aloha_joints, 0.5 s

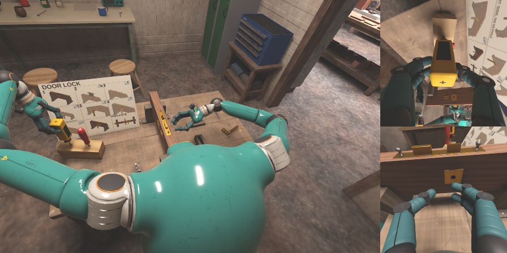R joints 45 61 -47 107 123 -45 25, 415 -70 143, 2 90 -43, 100 -2 -1, 30, tips 0 -24 145, 12 23 147, -12 23 146. L joints 74 75 -57 60 -70 101 -16, 490 443 207, -12 -32 -94, 94 -34 -1, 36, tips 0 26 145, 12 -27 146, -12 -27 146. Torso joints 483. Base. Camera -170 162 856, 58 -31 -75, -35 -93 11
[1.299, 1.308, -1.003, 1.046, -1.229, 1.754, -0.271, 0.29, 0.000, 0.026, 0.145, 0.012, -0.027, 0.146, -0.012, -0.027, 0.146, 0.787, 1.069, -0.816, 1.872, 2.149, -0.781, 0.440, 0.24, 0.000, -0.024, 0.145, 0.012, 0.023, 0.147, -0.012, 0.023, 0.146, 0.483, 0.000, 0.000, 0.000]

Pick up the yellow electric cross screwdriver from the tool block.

[1.413, 1.315, -0.989, 0.997, -1.234, 1.878, -0.249, 0.17, 0.000, 0.002, 0.136, 0.012, -0.008, 0.141, -0.012, -0.008, 0.141, 0.786, 1.069, -0.816, 1.871, 2.149, -0.781, 0.439, 0.24, 0.000, -0.024, 0.145, 0.012, 0.023, 0.147, -0.012, 0.023, 0.147, 0.484, 0.000, 0.000, 0.000]
